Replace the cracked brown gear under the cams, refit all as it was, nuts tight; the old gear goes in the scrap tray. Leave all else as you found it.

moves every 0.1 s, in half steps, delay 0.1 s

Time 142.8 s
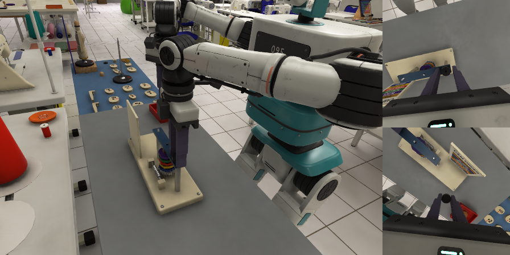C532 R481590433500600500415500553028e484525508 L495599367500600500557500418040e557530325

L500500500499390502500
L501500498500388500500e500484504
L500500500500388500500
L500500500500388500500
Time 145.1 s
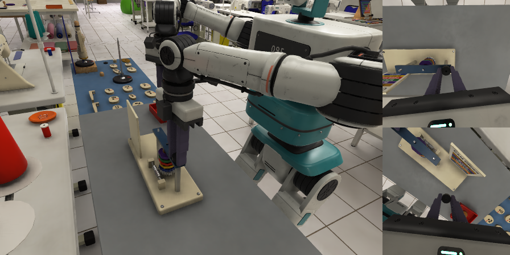C532 R481590433500600500415500553028e484525509 L494599367499600500539500408028e557532325

L503500499498612499500
L504500497498610499500
L504500497499610497500
L504500497499612497500e500502500
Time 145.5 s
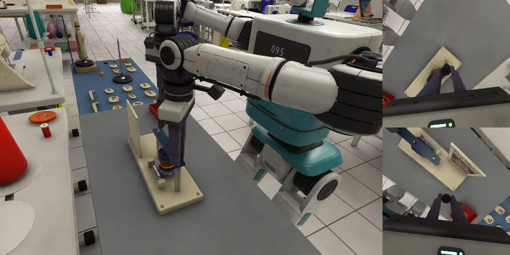C532 R481590433500600500415500553028e484525509 L494599368499600501458500409028e557534325

L504500497498612499500
L502500496498612499500
L501500498498612499500
L501500498498612499500
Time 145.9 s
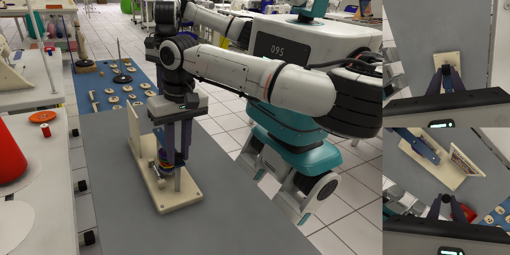C532 R481590433500600500415500553028e484525508 L495599368500600501404500471027e557535325

L501500498498610499500
L501500498498610499500
L501500498498612499500
L501500498498612499500
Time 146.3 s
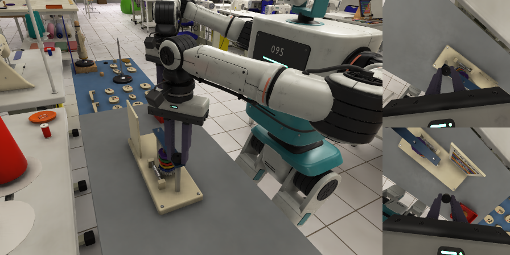C532 R481590433500600500415500553028e484525508 L495599368500600500414500551027e557537325

L501500498498612499500
L501500498498612499500e500500500
L501500498498612499500
L501500498498604499513
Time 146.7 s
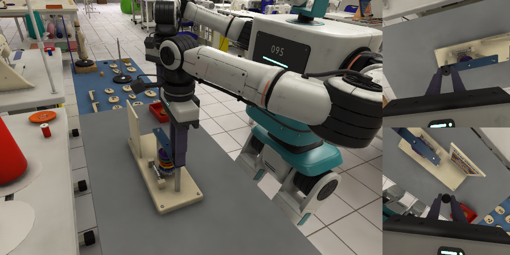C532 R481590433500600500415500553028e484525508 L495599367500600500481500598027e556538324

L501500498498570499500
hold
L500500500500466500500
L500500500500414500500
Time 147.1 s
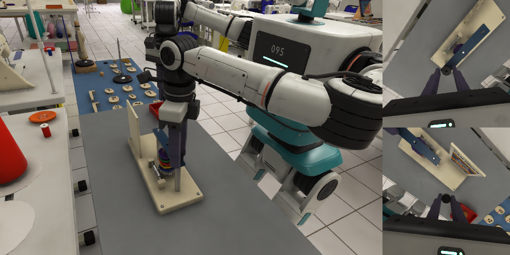C532 R481590433500600500415500553028e484525508 L495599367500600500519500598040e556538324

L500500500500392500500
L499500502500388500500e498488504
L499500502500388500500
L500500500500388500500
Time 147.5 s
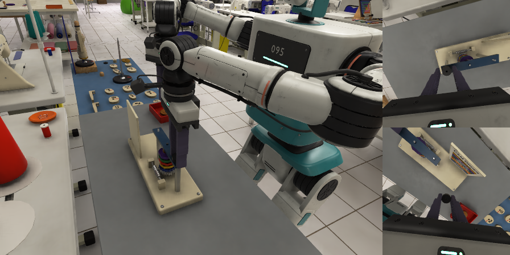C532 R481590433500600500415500553028e484525508 L495599367500600500443500582040e556537325

L500500500499390502500
L500500500499390502500
L500500500500388500500
L500500500502388501500
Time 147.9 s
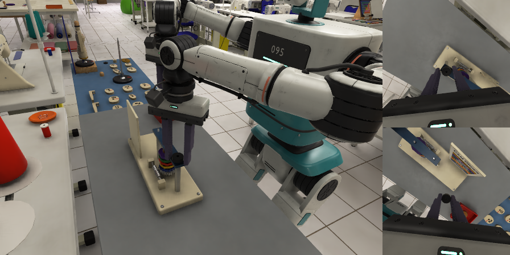C532 R481590433500600500415500553028e484525508 L495599367500600499401500513040e556536325

L500500500501388503500
L500500500499388502500e502486501
L500500500500388500500
L500500500500390500500
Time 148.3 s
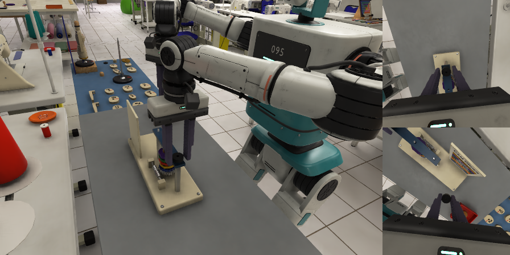C532 R481590433500600500415500553028e484525508 L495599367500600500424500435040e557534325

L500500500500390500500
L500500500500388500500
L500500500499388502500
L500500500499388502500
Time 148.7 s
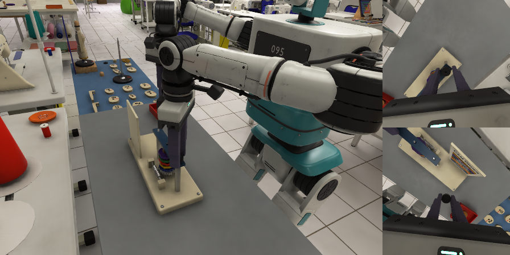C532 R481590433500600500415500553028e484525508 L495599367501600500487500401040e557533325

L500498500499388502500e504484502
L500500500500388500500
L500500500502390501500
L501500498500390500500
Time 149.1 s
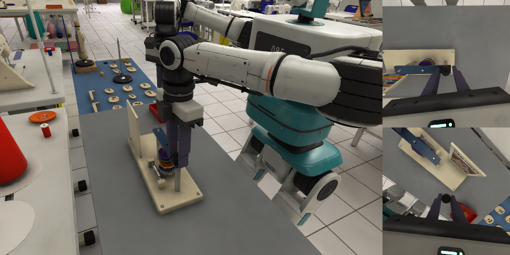C532 R481590433500600500415500553028e484525508 L495599367500600500573500431040e557530326

L500500500500388500500
L499500502499388502500
L500500500499388502500
L500500500500396500460e503482504
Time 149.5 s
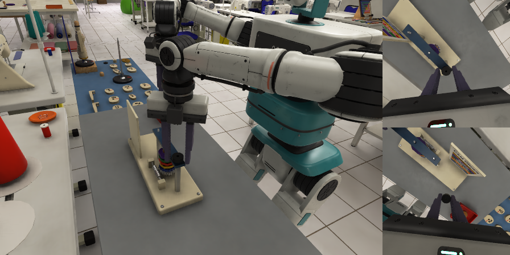C532 R481590433500600500415500553028e484525508 L495599367500600500600500508040e558528326

L500500500500430500500
L500500500500466500500
hold
hold
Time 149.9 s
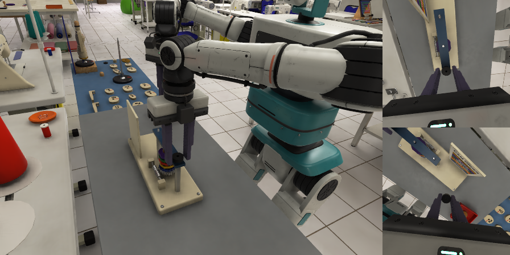C532 R481590433500600500415500553028e484525508 L495599367500600500587500550028e558526326

L501500498500500500500
hold
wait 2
L500500500500544500500
L500500500500588500500
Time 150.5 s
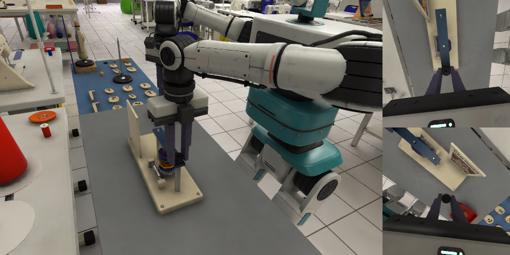C532 R481590433500600500415500553028e484525508 L495599367500600500588500547027e558526326

L500500500501602498500
L501500498501604498500
L501500498501604498500
L503500499499604497500
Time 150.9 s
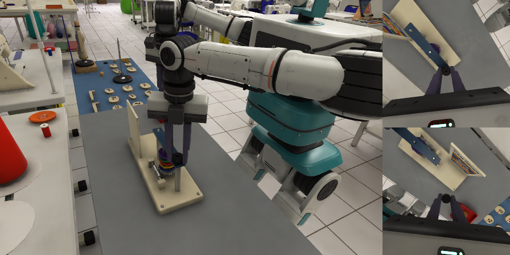C532 R481590433500600500415500553028e484525509 L495599367499600500596501472027e558529325

L503500499499604497500
L503500499499606497500
L503500499499606497500
L503500499498604499500
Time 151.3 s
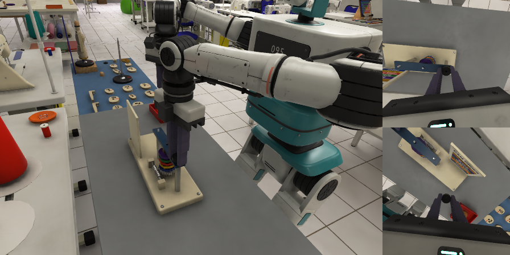C532 R481590433500600500415500553028e484525508 L495600367499600501548501412027e557532325

L503500499498604499500
L504500497498604499500e496500503
L504500497498604499500
L504500497498604499500
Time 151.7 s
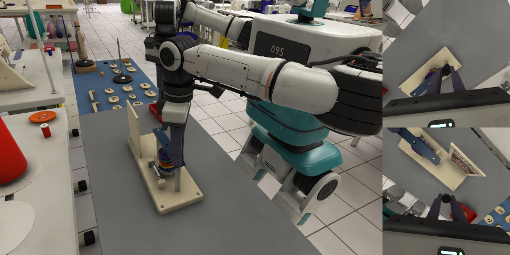C532 R481590433500600500415500553028e484525509 L495600368500600501473501404027e557533325

L504500497498604499500
L502500496498604499500
L502500496497598501500
L502500496497590501500
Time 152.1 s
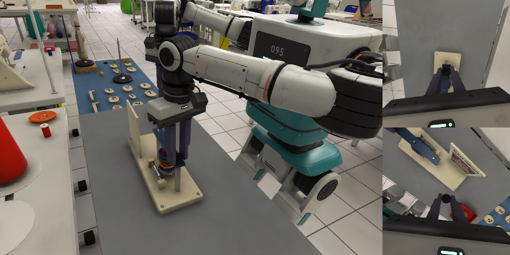C532 R481590433500600500415500553028e484525509 L495600368500600501413501451027e557535325

L502500496497580501500
L502500496497570501500
L502500496498558499500
L502500496498548499500
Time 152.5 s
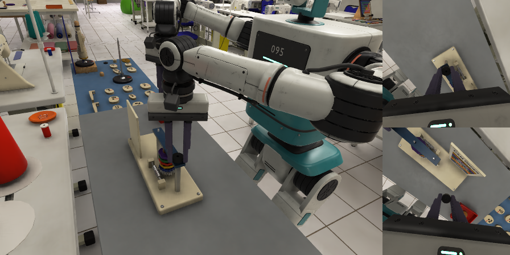C532 R481590433500600500415500553028e484525508 L495600368500600501400500503027e557536325

L502500496498540499500
L502500496498534499500
L502500496498522499500
hold
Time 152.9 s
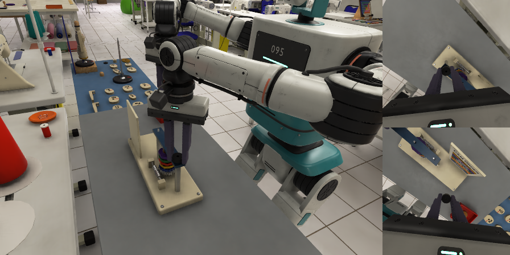C532 R481590433500600500415500553028e484525508 L495600368500600501404500527027e557537325

hold
hold
hold
hold
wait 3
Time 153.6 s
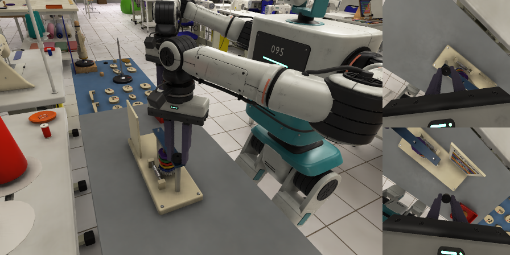C532 R481590433500600500415500553028e484525508 L495600368500600501404500529027e557537325

L502500496498516499500
L502500496498526499500
L502500496498528499500
L502500496498524499500
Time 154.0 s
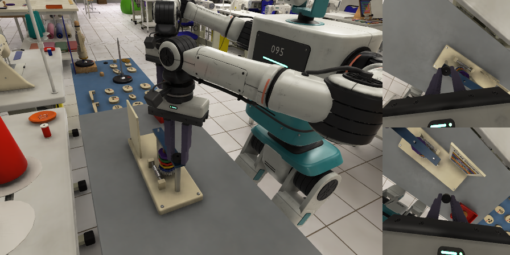C532 R481590433500600500415500553028e484525508 L495600368500600501408500539027e557537325

L501500498498518499500
hold
hold
hold
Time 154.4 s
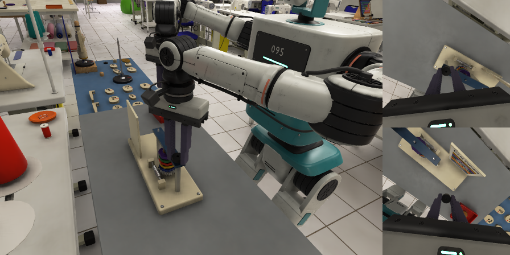C532 R481590433500600500415500553028e484525508 L495600368500600501410500544027e556537325

hold
L501500498500506500517
hold
hold
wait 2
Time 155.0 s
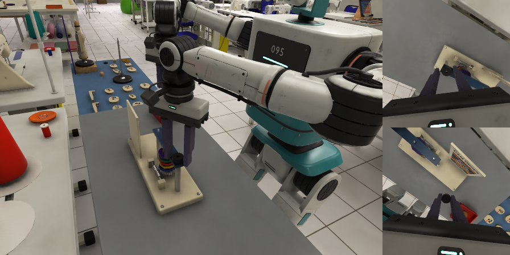C532 R481590433500600500415500553028e484525508 L495600367500600500411500546044e557537324

hold
hold
hold
R500500491
R498500477
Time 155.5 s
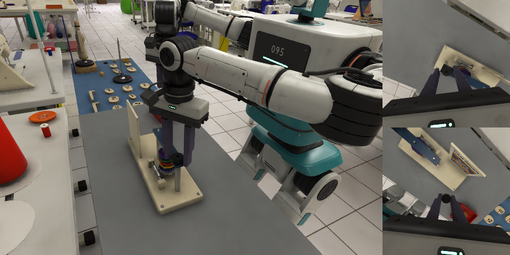C532 R481590433500600500415500553028e484525508 L495600367500600500412500547044e557537325

R495500453 L501492498
R493500429e490488430 L501476498
R492502413e492486413 L502460496
R490500403 L508448493
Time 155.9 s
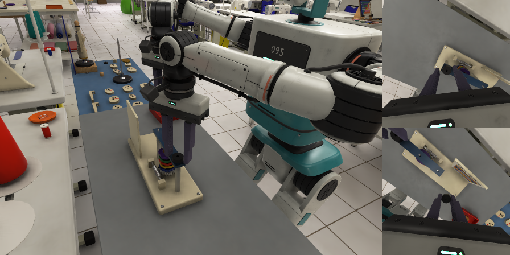C532 R480590419500600501415500553028e482523493 L495595367500600500412500547044e557535325

R492504409 L523452480
R493508425 L543468463e544482466
R495516448 L558480446e561488454
R496524471 L569488438
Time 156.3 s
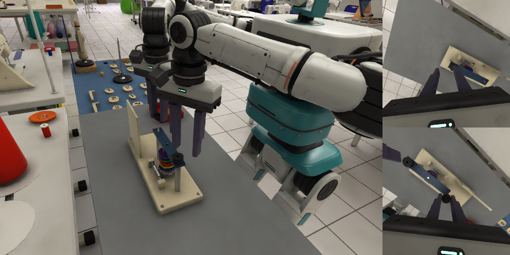C532 R478592402500600500415500553028e482524477 L503587359500600500412499547044e566531318

R498524490 L571490437
R499512497 L569490438
L558490446
L541494462
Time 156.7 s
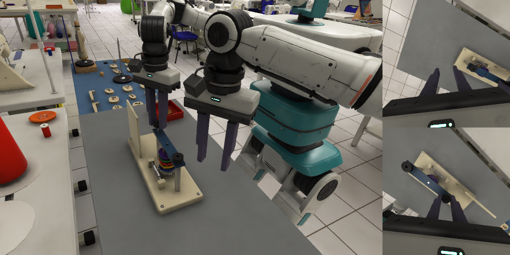C532 R478595401500600500415500553028e482525476 L518585346499600501412499547044e582532309

L524496478
hold
L503500499498500499500
hold
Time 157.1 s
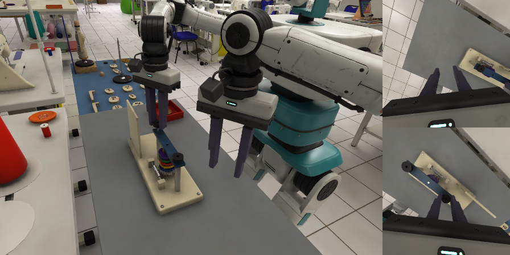C532 R478595401500600500415500553028e482525476 L521584344500600500412500547044e585533307

hold
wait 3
R502504501
R502510501
R501512503
